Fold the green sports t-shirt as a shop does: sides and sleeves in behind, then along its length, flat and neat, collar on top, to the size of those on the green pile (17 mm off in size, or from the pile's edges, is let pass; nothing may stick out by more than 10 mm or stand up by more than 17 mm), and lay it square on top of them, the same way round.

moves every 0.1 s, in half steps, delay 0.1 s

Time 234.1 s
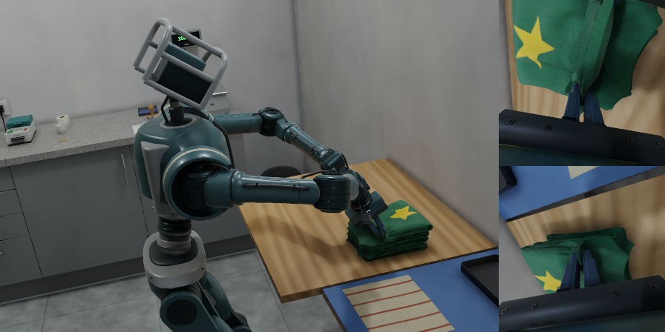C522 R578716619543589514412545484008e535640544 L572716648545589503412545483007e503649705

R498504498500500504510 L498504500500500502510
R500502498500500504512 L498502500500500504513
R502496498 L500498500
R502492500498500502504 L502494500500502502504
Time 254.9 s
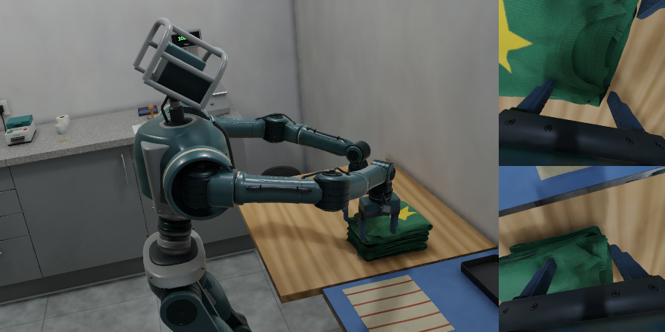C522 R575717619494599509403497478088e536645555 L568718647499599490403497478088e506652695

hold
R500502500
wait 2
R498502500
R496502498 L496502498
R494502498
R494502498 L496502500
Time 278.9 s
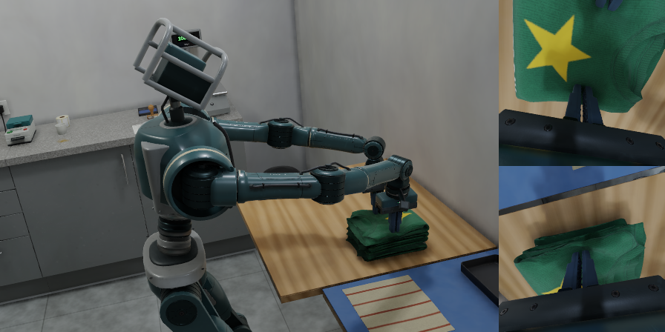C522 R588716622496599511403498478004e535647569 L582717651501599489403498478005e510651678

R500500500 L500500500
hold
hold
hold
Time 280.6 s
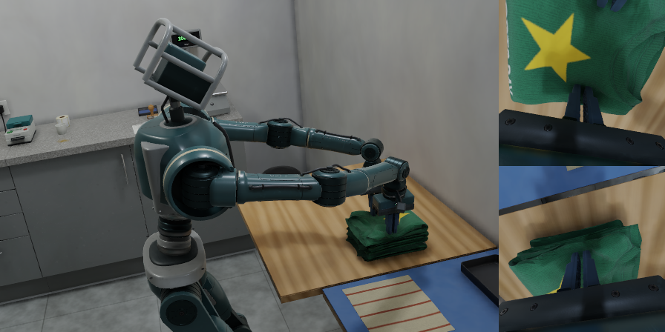C522 R586717622496599511403498478006e535647565 L580718650501599490403499477007e509652682

R492502498500500500507 L492502498500500500508
R492502498 L492504498
R492500498500500502507 L492504498500500500507
R492502498500500502500 L492504498
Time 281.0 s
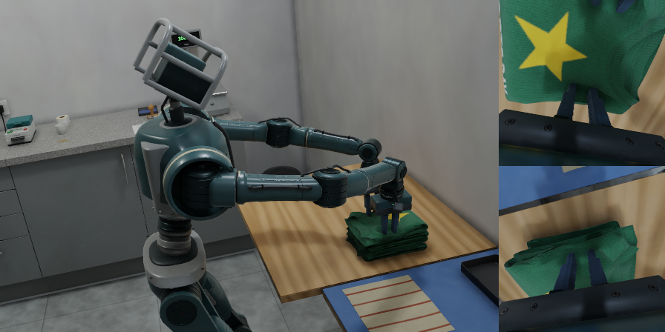C522 R584717621496599510402499478020e535647563 L578718650501599490403499477020e509653685

R494502498500500500508 L492502498500500502507
R494502498 L492504498
R494500498500500500507 L492504498500500500508
R492502498 L492504498
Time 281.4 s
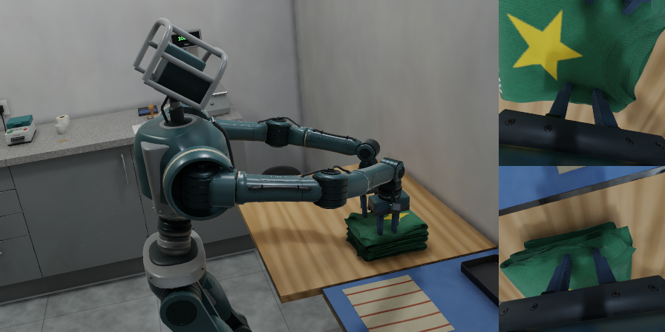C522 R582717621496599510403498478035e535646561 L577718650501599490403498477034e508653687

R494502498500500500507 L492502498500500500507
R492502498 L492504498
R494500498500500500507 L492504498500500500507
R492502498 L492504498
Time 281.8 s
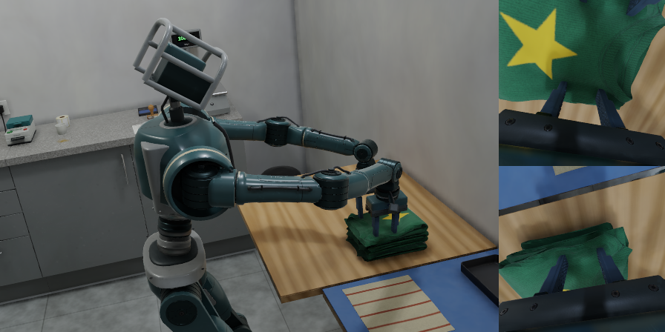C522 R580717621496599510403498478048e535646559 L575718649501599490403499477048e508653689

R494500498500500500507 L492502498500500502508
R492502498 L492504498
R494502498500500502507 L492504498500500500507
R492502498 L490504499
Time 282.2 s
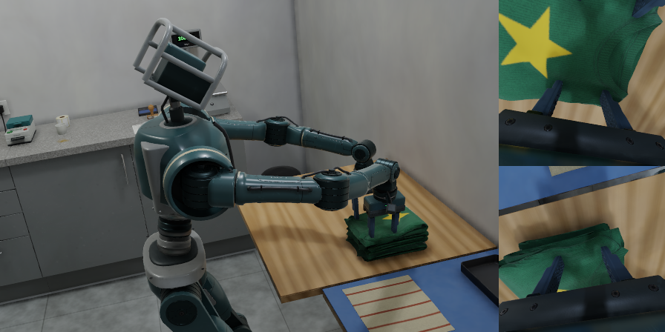C522 R579717620496599510403499478062e535646557 L573718649501599490403498477062e507653691

R492500498500500500508 L492502498500500500507
R492500498 L492504498
R494500498500500500507 L492504498500500502507
R494502498 L492504498
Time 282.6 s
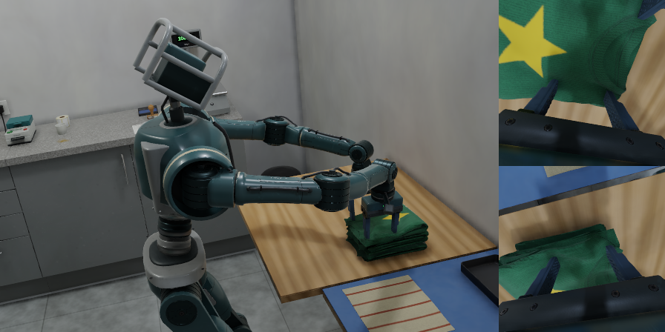C522 R577717620496599510403499478077e535645556 L571718648501599490403499477076e507654693

R492502498500500502507 L492502498500500500508
R492502498 L492502498
R492500498500500500507 L492502498500500502507
R492500498 L492504498
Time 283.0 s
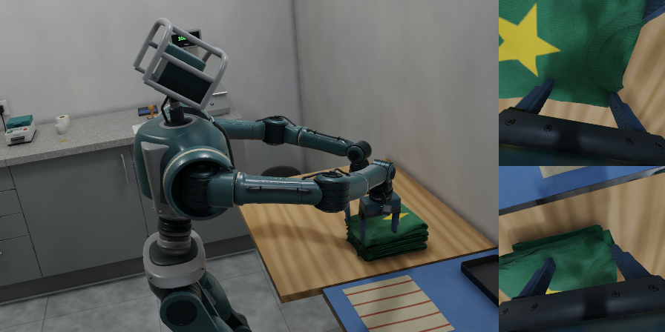C522 R575717619496599510403498478095e535645554 L570718648501599490403499477095e506654695

R494502498500500500505 L492502498500500500505
R496502500
hold
hold
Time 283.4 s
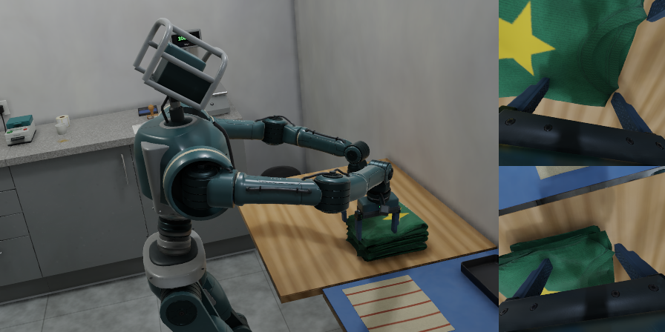C522 R574717619496599510403498478103e535645553 L568718648501599490403499477102e506654696

R500492500 L498494500
R500482500500500502497 L498486500500500502504
R500472500500500502496 L498474500
R500464500500500500500 L498468498
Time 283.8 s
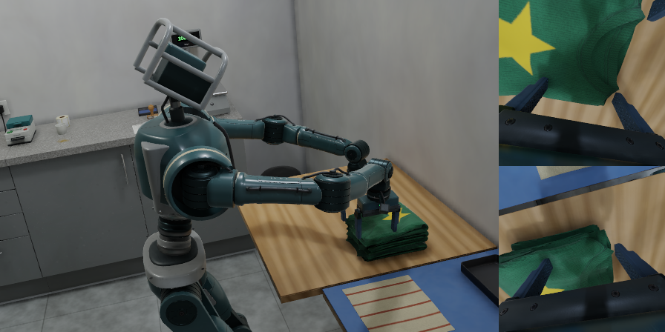C522 R574715619496599510403498478100e535644553 L568716648501599490403499477106e506653696

R500468500 L498468498
R500476500 L498474500
R502486500 L500484504e500486506
R504496502500498498497 L500490506498500500503
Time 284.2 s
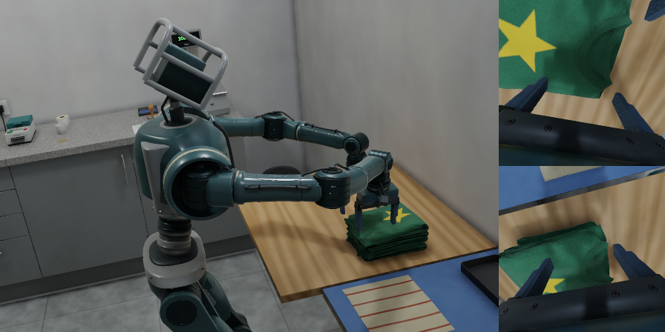C522 R574708619496599510403498478099e536641552 L567710647501599490403498477106e506651697

R506500504500494498500 L500492508
R506500506502490496496 L501492512496502498500
R508500506502488494500 L503494518494502498500
R510500507500486494495 L503494522494500498500
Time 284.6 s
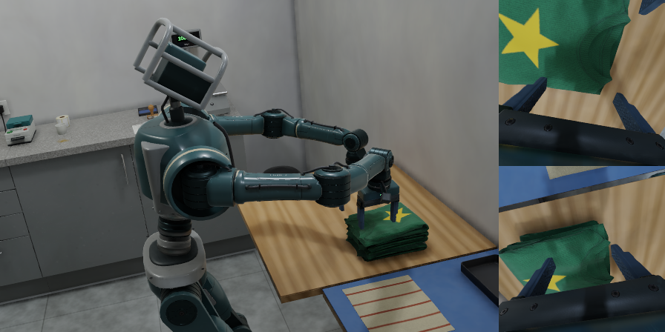C522 R575708620498599511404501473092e536641553 L568708650501599488402499478109e505649701

R513500509500484492500 L501494522494500498500
R515500509499482490494 L501496524494500498500
R517500509499480490500 L501496526494500498500
R519498511499478490494 L503496528494500498500
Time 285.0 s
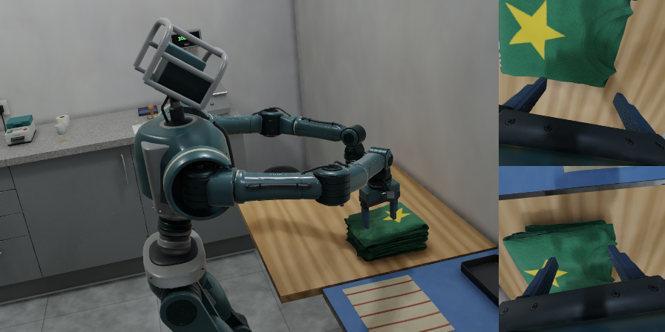C522 R578708622502599510408506462081e536640554 L568707654502599483402499478109e503650704

R521498513499474488500 L503498528494500498500
R521500515499474488493 L503498528492500498500
R521500515497474488500 L501498524492500498500
R523500515497472486493 L503498524494500498500
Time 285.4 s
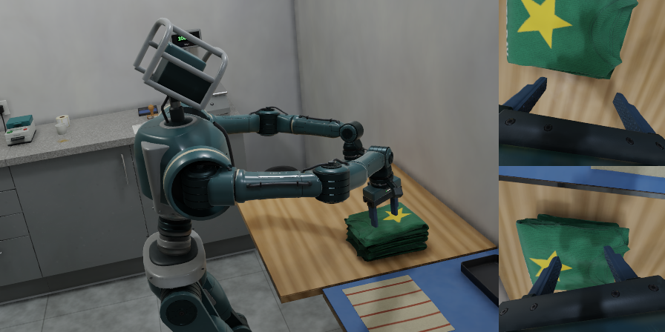C522 R582707624508599511417513446068e536640557 L569706660504598478402499478109e500650709

R525500515497470486500 L503498522494500498500
R525500515495470486493 L503498520494500498500
R523500517495470484500 L503500518494500498500
R525498517495470484493 L505502516494500498500
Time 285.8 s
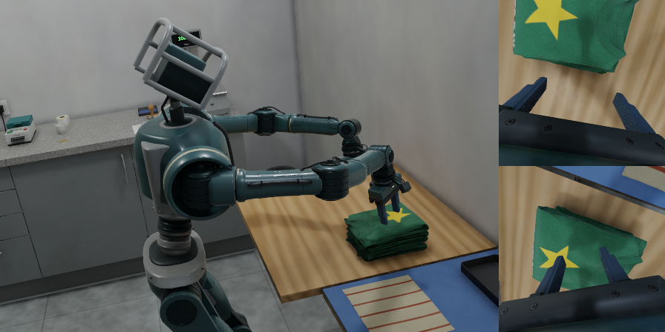C522 R587707628516598511433519429054e536641561 L569705665505596473402499478109e498651712

R525498517493470484500 L505502516494500498500
R525498517493470484493 L505504516494500498500
R525498517493470484500 L505506516492500498500
R525500517491470484493 L505506516492500498500
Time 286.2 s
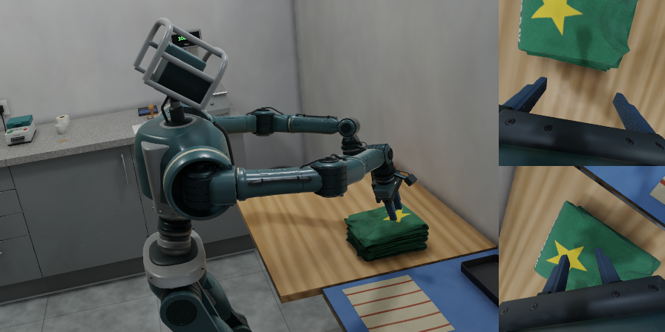C522 R593707631525596511453522414039e536640566 L570706669506595469402499479109e497652714

R525500517491472486500 L505506516494500498500
R525500515489472487493 L505508516494500498500
R523500515489472485500 L507508514492500498500
R521498517491474486494 L507508514492500498500
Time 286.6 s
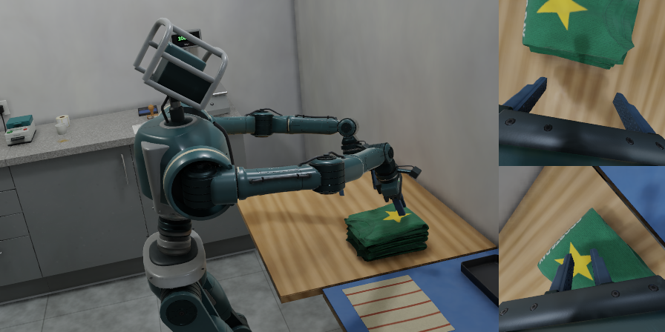C522 R598707635533594511476519405025e535641571 L571707672507593464402499479109e495654715

R523498515491476486500 L507508514492500498500
R521500513489476487495 L505508514494500498500
R521500513489478489500 L505510514494500498500
R519498513491480488496 L505510512494500498500
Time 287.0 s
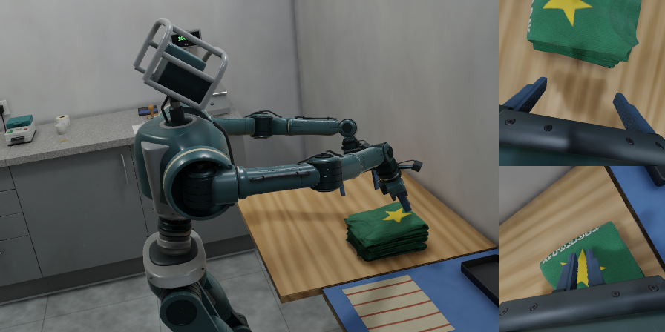C522 R603707638541591511497513401014e534642575 L573709675508591458402499479109e495656715

R517498511491482488500 L505508512494500498500
R515498511491482490500 L505506510494500498500
R515498509492486492500 L504506508496500498500
R512500507494488492497 L504508508496500500500
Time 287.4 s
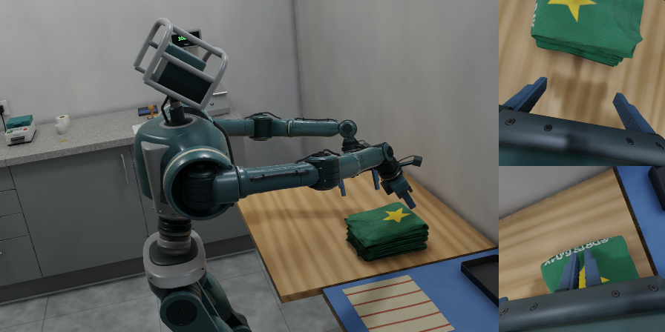C522 R607706641546588511512506401010e533642579 L574711678509588454402499479109e494657715

R508500506496490494500 L502506506496500500500
R508500504496492496500 L502504504
R506500504496494496500 L502502504498500498500
hold
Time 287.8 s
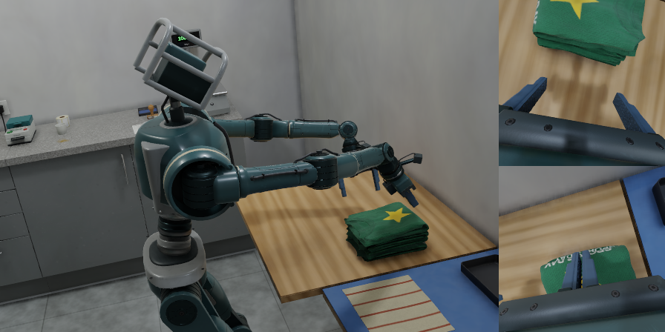C522 R609706642549586511520501402004e532643582 L575712679510587452402499479109e494658715

hold
L500500502
hold
hold
